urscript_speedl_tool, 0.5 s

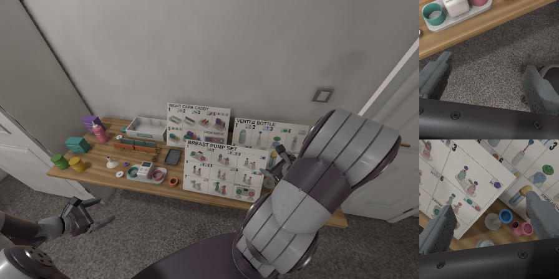R 262 561 412, -12 67 74, 76 -42 50, 94. L -433 686 269, 36 70 61, 73 20 -65, 94. Base. Camera 874, 0 71 70, 100 0 0

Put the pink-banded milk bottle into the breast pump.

speedl(in_tool([0.001, 0.000, 0.002, 0.00, 0.00, 0.00]), a=5) # right
rq_move(0) # right
speedl(in_tool([0.000, -0.001, 0.001, 0.00, 0.00, 0.00]), a=5) # left
rq_move(0) # left
set_base([0.053, -0.041, -0.565])
